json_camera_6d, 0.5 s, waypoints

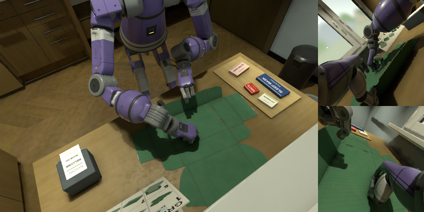R 119 137 798, 12 56 82, 99 2 -16, 0, tips 18 43 103, 20 54 104, 6 45 63, -10 43 56. L 124 -26 826, 26 87 42, 8 -45 89, 32, tips 16 -15 107, 15 -80 110, 6 -44 74, -10 -40 66. Base. Camera 722, -9 -60 -79
{"right": {"position": [0.119, 0.137, 0.798], "rotation": [0.112, -0.827, 0.551, 0.986, 0.025, -0.163], "gripper": 0.000, "thumb": [0.018, 0.043, 0.103], "index": [0.020, 0.054, 0.104], "middle": [0.006, 0.045, 0.063], "ring": [-0.010, 0.043, 0.056]}, "left": {"position": [0.124, -0.026, 0.826], "rotation": [-0.962, 0.197, 0.190, 0.083, -0.453, 0.887], "gripper": 0.032, "thumb": [0.016, -0.015, 0.107], "index": [0.015, -0.080, 0.110], "middle": [0.006, -0.044, 0.074], "ring": [-0.010, -0.040, 0.066]}, "base": [0.000, 0.000, 0.000]}

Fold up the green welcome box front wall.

{"right": {"position": [0.116, 0.145, 0.813], "rotation": [0.110, -0.831, 0.546, 0.989, 0.037, -0.142], "gripper": 0.000, "thumb": [0.021, 0.059, 0.093], "index": [0.022, 0.038, 0.096], "middle": [0.006, 0.044, 0.063], "ring": [-0.010, 0.043, 0.056]}, "left": {"position": [0.149, 0.026, 0.794], "rotation": [-0.965, 0.186, 0.186, 0.076, -0.481, 0.874], "gripper": 0.031, "thumb": [0.014, -0.016, 0.109], "index": [0.015, -0.081, 0.111], "middle": [0.006, -0.044, 0.074], "ring": [-0.010, -0.040, 0.066]}, "base": [0.000, 0.000, 0.000]}
